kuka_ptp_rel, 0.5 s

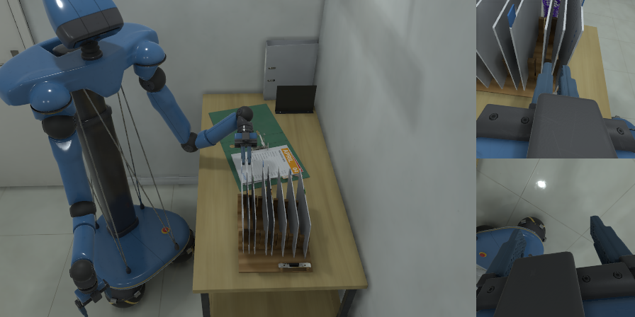R joints 31 14 90 0 -104 -31, 459 -443 713, 0 0 -100, 0 -100 0, 94. L joints 34 17 116 65 -100 -48, 550 296 1001, 63 -65 -42, -72 -69 -2, 13. Torso joints 576. Base. Camera 1364 -660 2155, -50 55 -67, 74 67 1

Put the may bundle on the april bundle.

R: PTP_REL {A1 -0.02, A2 0.04, A3 -0.10, A4 -0.01, A5 0.03, A6 0.02}
L: PTP_REL {A1 -1.57, A2 0.14, A3 -1.30, A4 -0.83, A5 1.18, A6 -0.70}
